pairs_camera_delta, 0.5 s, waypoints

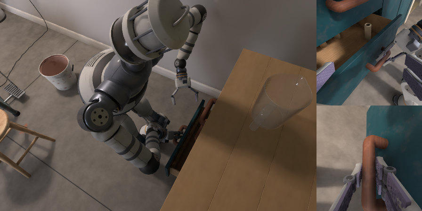R 123 177 1245, 67 12 73, 72 11 -68, 24. L 159 -12 1170, 14 99 4, -99 14 -1, 120. Camera 1220, -6 -51 -86

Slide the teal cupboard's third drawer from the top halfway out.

R: position x=-58 y=-27 z=+22 rotation rx=+4.6 ry=-6.9 rz=+3.0 grip=-23 | L: position x=+0 y=+0 z=+0
